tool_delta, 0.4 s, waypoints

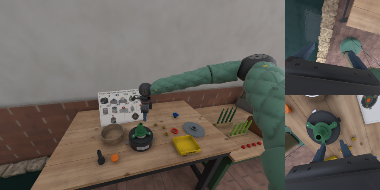R 21 448 563, 0 100 0, 10 0 100, 46. L -632 298 105, 0 100 0, 98 0 21, 110. Base. Camera 640, 0 44 90, 100 0 0

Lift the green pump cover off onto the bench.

R527459523500501524500 L500500500500500500500 B500500500
